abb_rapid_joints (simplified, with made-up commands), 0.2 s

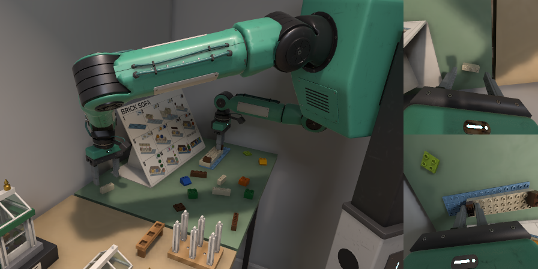R joints 39 -14 -45 54 19 -92 0, 596 114 43, -1 -1 -100, -70 72 0, 22. L joints 13 78 -44 87 78 -59 35, 427 620 54, 0 -1 -100, -47 88 -1, 66. Torso joints 791. Base. Camera -521 694 608, 85 -37 -38, -37 -93 7
T_ROB_R: MoveAbsJ [39.3,-13.6,-45.4,54.4,18.7,-92.0,0.1], v10, fine, tool0;
T_ROB_R: g_MoveTo 21.6;
T_ROB_L: MoveAbsJ [13.2,77.6,-44.3,87.3,78.1,-59.0,34.5], v10, fine, tool0;
T_ROB_L: g_MoveTo 65.6;
Set_torso [791.0];
Set_base [0.0,0.0,0.0];

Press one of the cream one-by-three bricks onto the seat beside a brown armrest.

Set_base [0.0,-0.1,0.0];
